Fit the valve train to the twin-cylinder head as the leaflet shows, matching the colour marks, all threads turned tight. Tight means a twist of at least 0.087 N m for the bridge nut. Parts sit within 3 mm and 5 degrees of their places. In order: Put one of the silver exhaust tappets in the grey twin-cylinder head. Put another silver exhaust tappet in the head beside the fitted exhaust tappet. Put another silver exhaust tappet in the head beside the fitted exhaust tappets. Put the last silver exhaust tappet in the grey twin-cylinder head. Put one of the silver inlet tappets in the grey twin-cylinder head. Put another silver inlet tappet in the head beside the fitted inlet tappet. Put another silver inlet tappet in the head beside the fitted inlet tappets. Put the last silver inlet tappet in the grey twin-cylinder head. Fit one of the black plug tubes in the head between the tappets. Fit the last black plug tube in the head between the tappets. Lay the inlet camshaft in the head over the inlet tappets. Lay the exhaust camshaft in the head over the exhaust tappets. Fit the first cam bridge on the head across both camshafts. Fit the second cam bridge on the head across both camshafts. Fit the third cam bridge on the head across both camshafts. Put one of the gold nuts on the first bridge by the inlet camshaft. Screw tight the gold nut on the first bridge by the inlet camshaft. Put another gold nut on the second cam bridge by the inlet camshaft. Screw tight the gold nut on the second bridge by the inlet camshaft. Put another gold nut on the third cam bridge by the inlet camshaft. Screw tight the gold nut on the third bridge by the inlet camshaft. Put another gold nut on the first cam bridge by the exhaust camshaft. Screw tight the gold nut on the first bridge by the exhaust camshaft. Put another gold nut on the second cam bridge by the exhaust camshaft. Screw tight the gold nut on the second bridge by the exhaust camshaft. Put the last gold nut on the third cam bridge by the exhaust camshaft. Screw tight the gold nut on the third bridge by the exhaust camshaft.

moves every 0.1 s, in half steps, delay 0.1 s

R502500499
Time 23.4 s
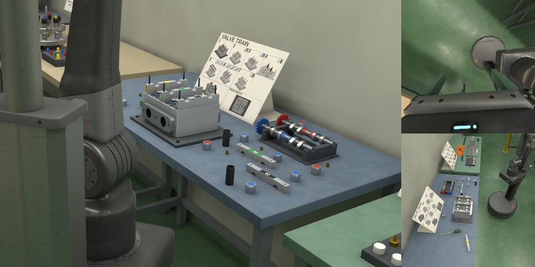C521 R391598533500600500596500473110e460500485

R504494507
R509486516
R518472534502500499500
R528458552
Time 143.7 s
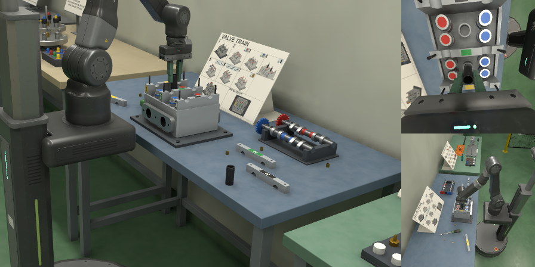C521 R485635721500600500418500443023e437505688

R500510500501500498500
R500508500
R498508499
R499510497
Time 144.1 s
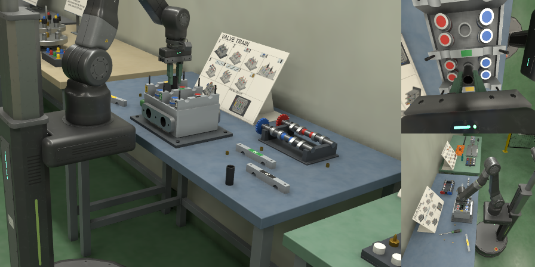C521 R485637721500600500418501443023e438505689

hold
R499502497
R498500499
R498500503
R501500503
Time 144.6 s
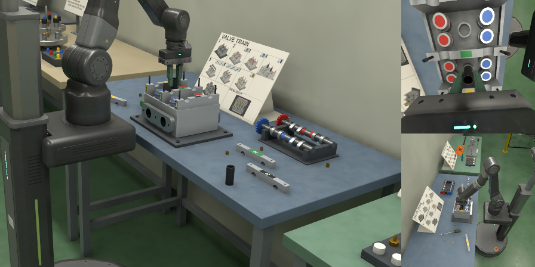C521 R485638721500600500418501443023e439506690

hold
R499500497
R498502496
R498506496
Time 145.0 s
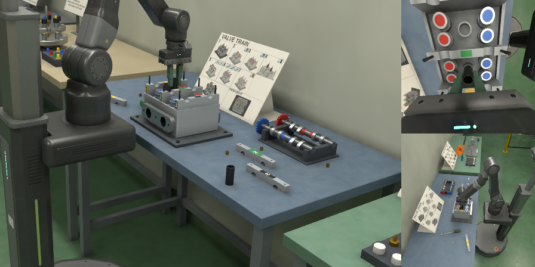C521 R485638721500600500418500442023e439506690

R500508500
R500510500
R500510500
R498510499
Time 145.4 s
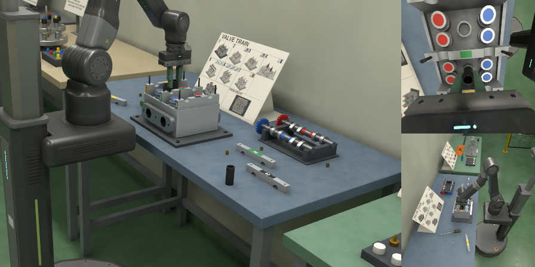C521 R485641721500600500418500443023e441506692

R498510499
hold
hold
hold
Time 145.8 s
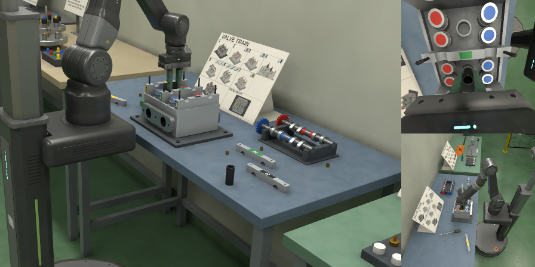C521 R485642721500600500418500443023e441507693

R501500498500500500510
hold
hold
hold
hold
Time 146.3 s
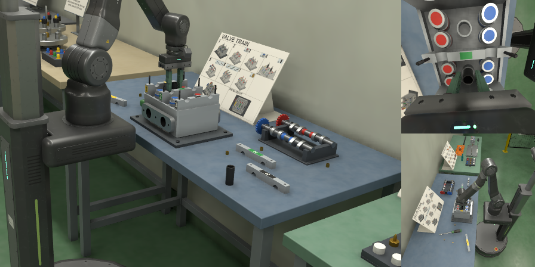C521 R485642721500600500418500443033e442507693

hold
R498486499
R498470499
R499454497
R502446489500500500509
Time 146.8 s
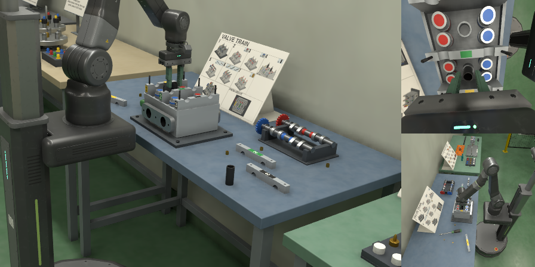C521 R485638721500600500418501443033e440506690

R511448464
R522456438
R531466417
R535478406
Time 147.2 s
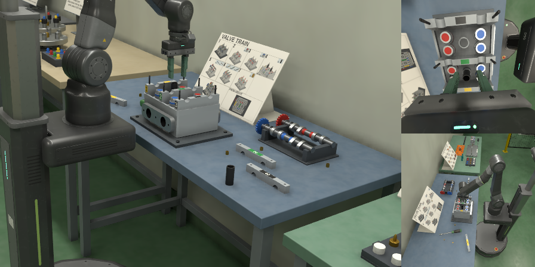C521 R490627709500600501418501443042e433502678

R537486400
R537492397
R537498397
R538502398
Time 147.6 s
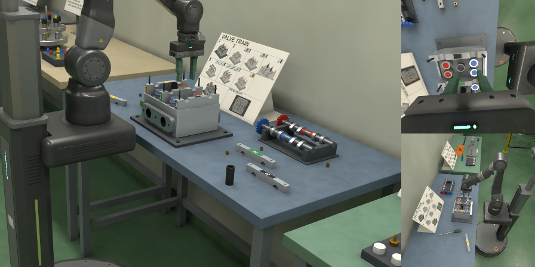C521 R498625688500600501418501443042e433502672

R538504398
R538506398
R538508398
R538512398
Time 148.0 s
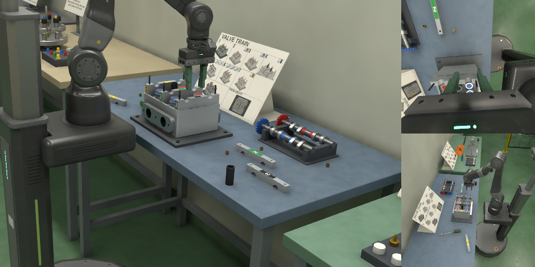C521 R505626669500600501418501443042e438502669

R538512398
R537514400
R537518400
R537520400
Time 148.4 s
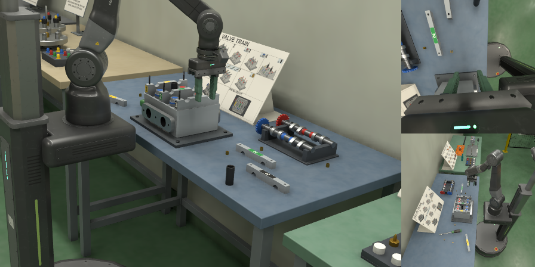C521 R513628647500600501418501443042e448504664

R537522400
R539524401
R538526403
R535530403
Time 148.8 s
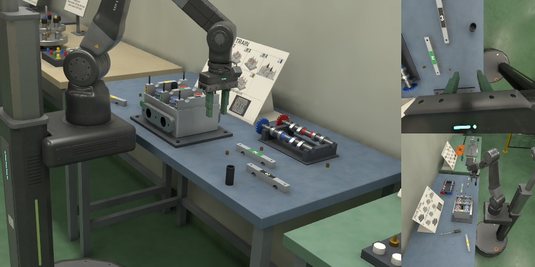C521 R521633625500600501418501443042e460509656

R534536405
R533544409
R528552425
R520556444
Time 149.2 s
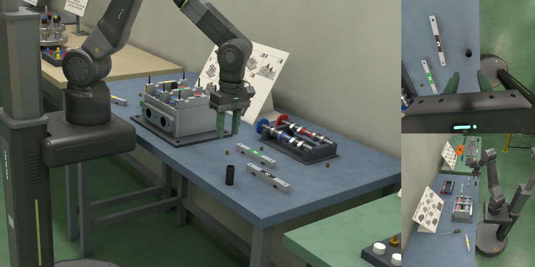C521 R529643604500600501418500443042e475519642

R510546471
R503532492
R499516502
R497506501
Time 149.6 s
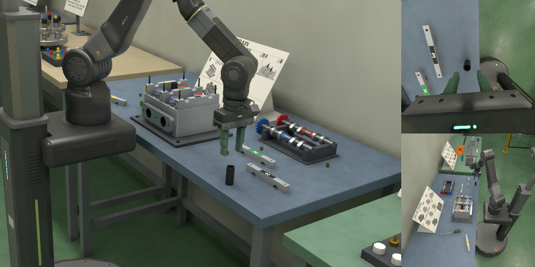C521 R531651600500600500418500442042e480524638

hold
hold
R499500502
hold
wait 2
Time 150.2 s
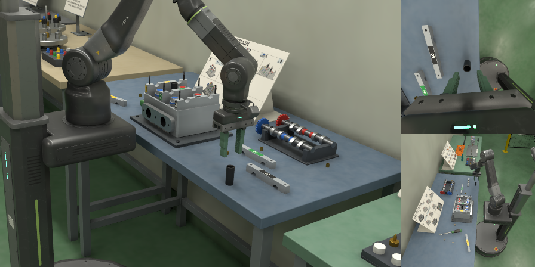C521 R531651600500600500418500443042e481524638

R498498503
hold
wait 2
R499508502
R499522502
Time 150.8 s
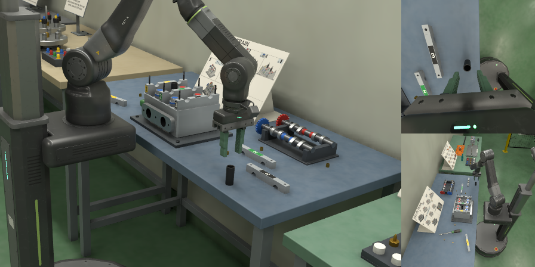C521 R531651600500600500418500443042e481524638

R501540503
R502552504
R502550504
R499542502
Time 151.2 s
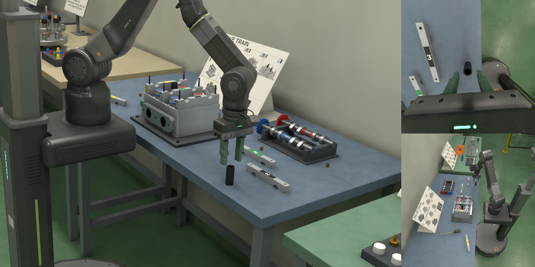C521 R532661600500600500418500443042e487530636

R497532501
R497522501
R499510502
R499502502
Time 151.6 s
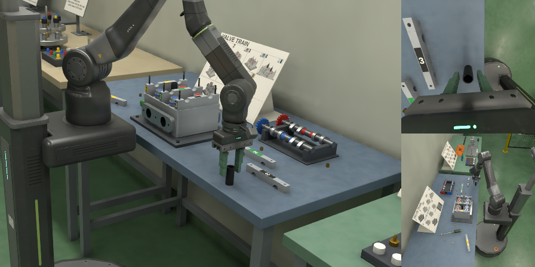C521 R532667600500600500418500443042e490533635

hold
R497498501500502500460
R497498501500502500460
R499498502500500500460
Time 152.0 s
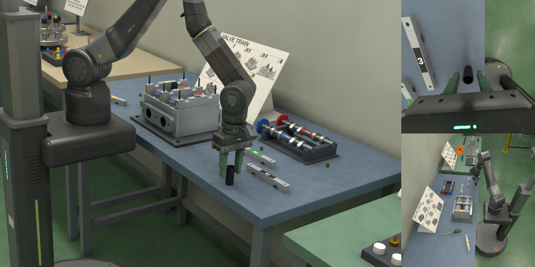C521 R531667600500600500418500443042e490533635

hold
R499498502500500500475
hold
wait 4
R498486499
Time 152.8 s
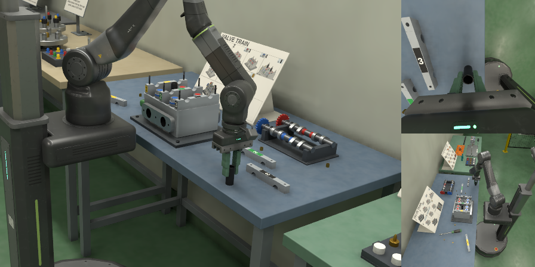C521 R532667601500600500418500443023e490533635

R498470503
R491448521
R484434542
R478430562
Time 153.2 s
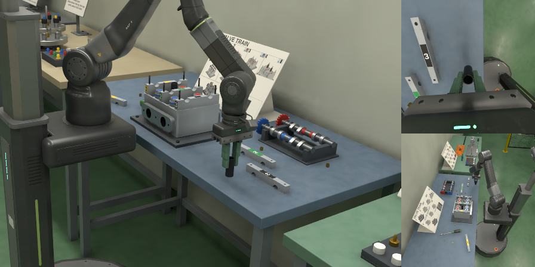C521 R531659603500600500418500443023e487529637

R474436576
R471444584
R471448588
R468452592
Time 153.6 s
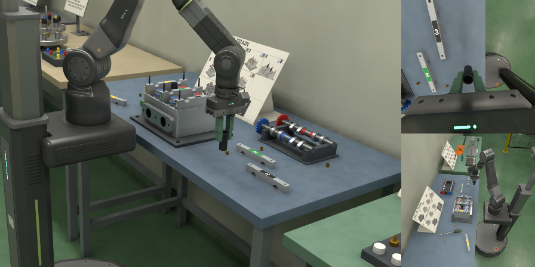C521 R525646620500600500418500443023e475518648

R467454593
R467458593
R469462594
R468464596
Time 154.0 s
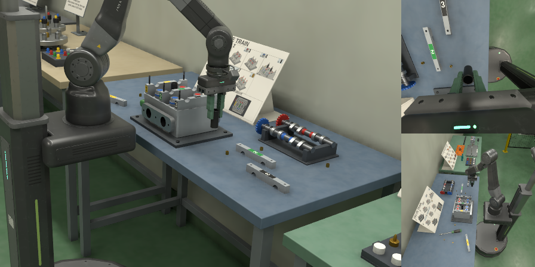C521 R519637640500600500418500443023e462510660

R468466596
R467468598
R467470598
R468474599
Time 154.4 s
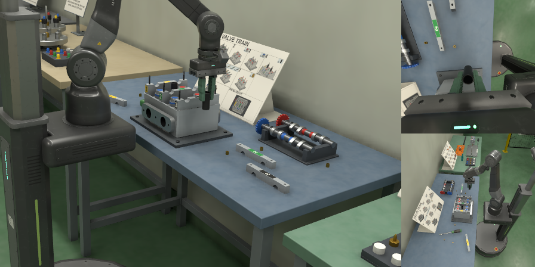C521 R512630661500600500418500443023e449505667

R467478601
R467482601
R467488601
R468498599
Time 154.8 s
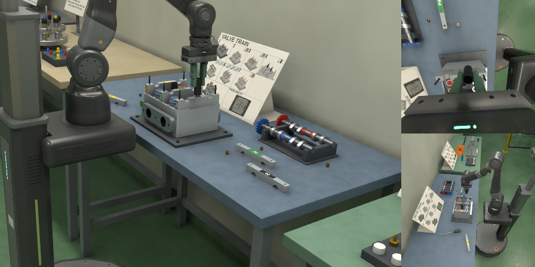C521 R505625682500600500418500443023e440503672

R469508594
R477526571
R488540544
R494538520
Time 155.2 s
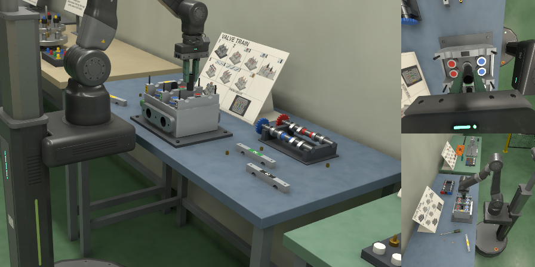C521 R499629699500600500418500443023e438503677

R498528506
R498516499
R498508499
R500504500
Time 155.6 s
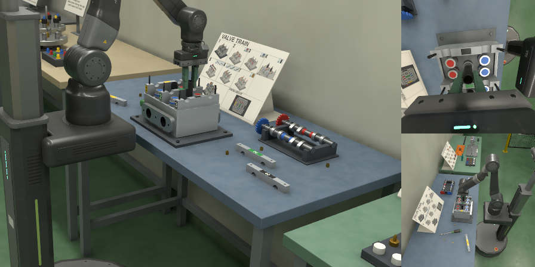C521 R499634701500600500418500443023e443505681

hold
hold
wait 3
R499500497
hold
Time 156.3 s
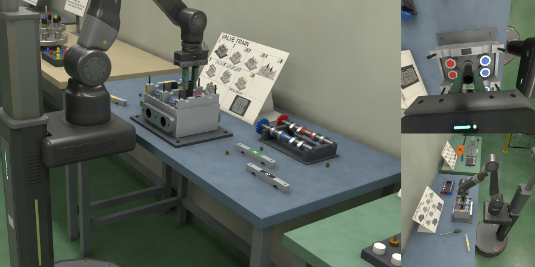C521 R499635701500600500418500443023e443505681

hold
hold
R498502499
R498506499
R498508499
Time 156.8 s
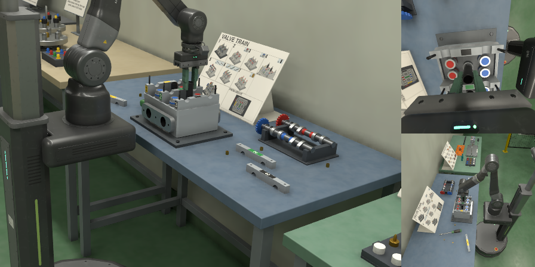C521 R499635701500600500418500443023e444505682

R500508500
R500510500
R498510499
R498508499
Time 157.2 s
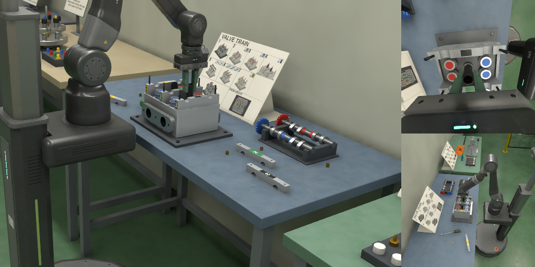C521 R499638701500600500418500443023e446506683

R499504497
hold
R497500501
R498500503
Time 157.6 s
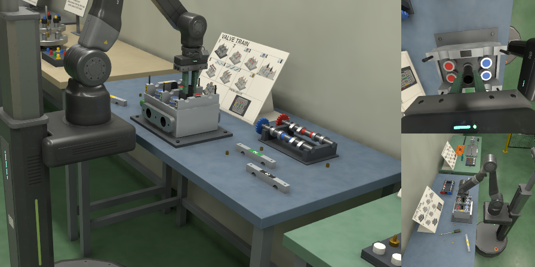C521 R499638700500600501418500443023e446506683

R501500503
R500500500
R497500498
R497502498
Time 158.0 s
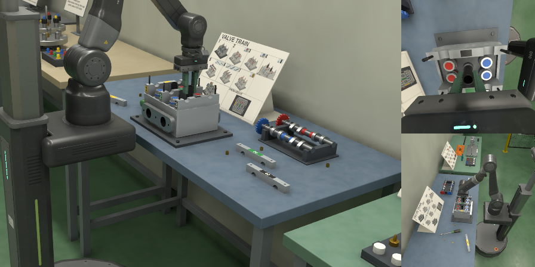C521 R499639701500600500418500443023e446506684

R498506499
R500510500
R500510500
R498510499
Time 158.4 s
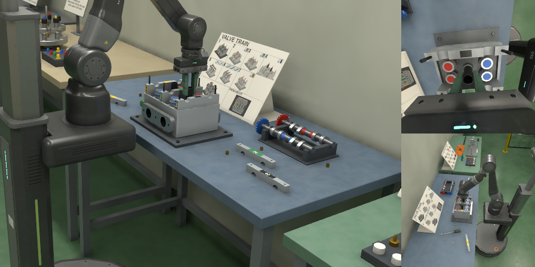C521 R499640701500600500418500443023e447506684

R498510499
R498508499
R498504499
hold
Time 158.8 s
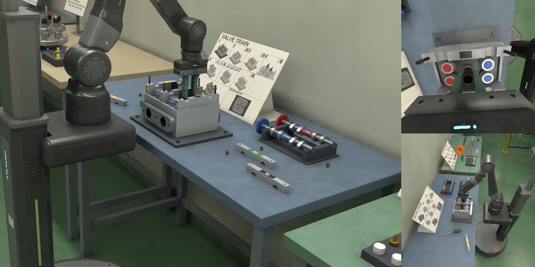C521 R499642701500600500418500443023e449507685

hold
R498500499500500500510
hold
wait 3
R500498500
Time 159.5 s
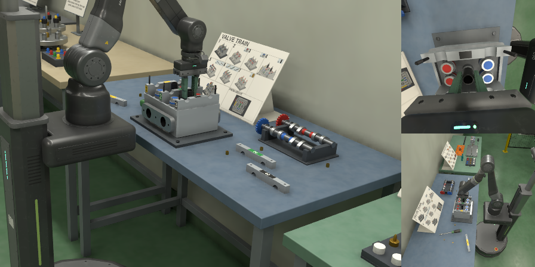C521 R499642701500600500418500443033e449507685

hold
hold
hold
R498486499
R498470499
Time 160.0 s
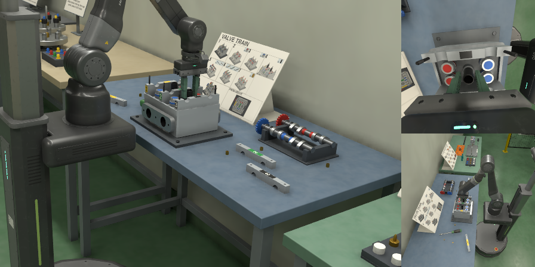C521 R499642701500600500418500443033e449507685

R498450499
R507438497500500500497
R528436490
R551444484
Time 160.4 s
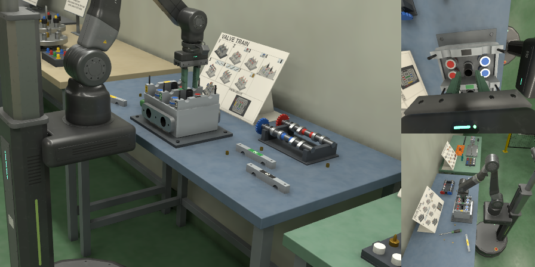C521 R501631700500600500418500443033e441504679

R578462477
R595484472
R604502470
R604512470
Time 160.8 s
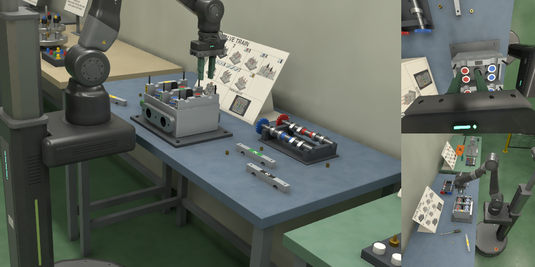C521 R518624695500600501418500443030e452507679

R602520469
R599526469
R596532470
R596536470
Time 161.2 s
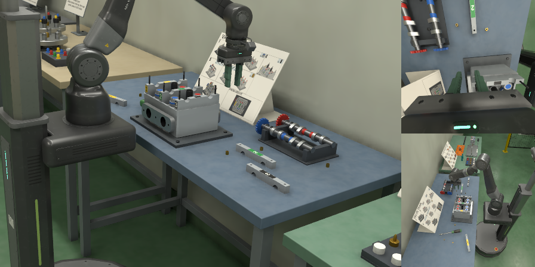C521 R538628689499600501418500443030e465513681

R595540472
R592544472
R590548473
R584552474
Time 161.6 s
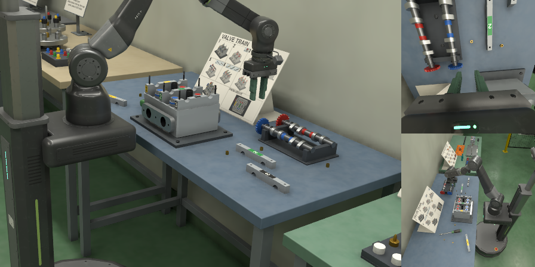C521 R562638682499600500418500443030e488528680

R572558478
R556558484
R530546491
R508530498
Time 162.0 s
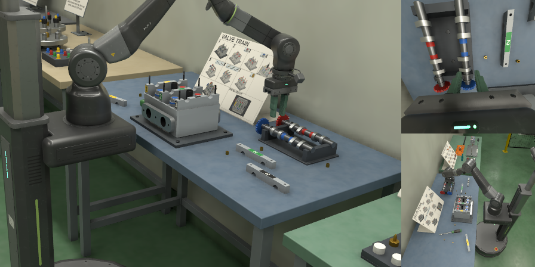C521 R576651678499600500418500443030e501540679

R497514501
R496506502
hold
hold
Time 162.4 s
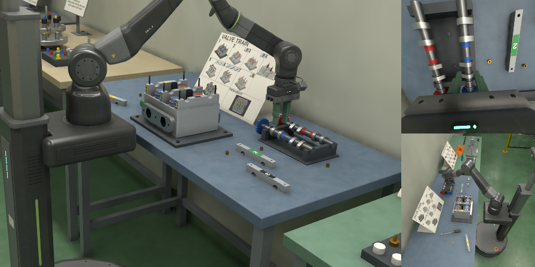C521 R577654677500600500418500443030e501541680

hold
hold
hold
R496496502
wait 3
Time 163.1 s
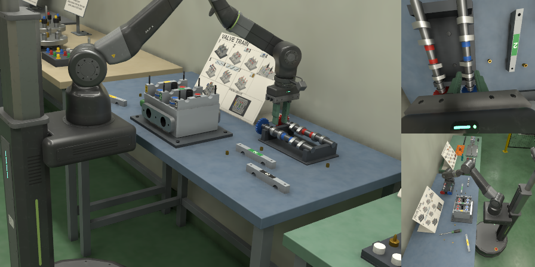C521 R577654678500600500418500443030e501541680

R497512501
R497528501
R496542499498498499500
R496548499
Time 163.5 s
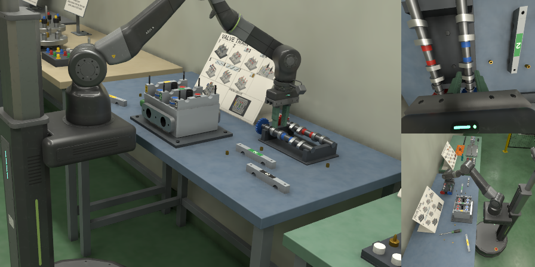C521 R576660678500600500418500443030e503544680

R497540501500500500500
R498530499
R499514497
R499502497
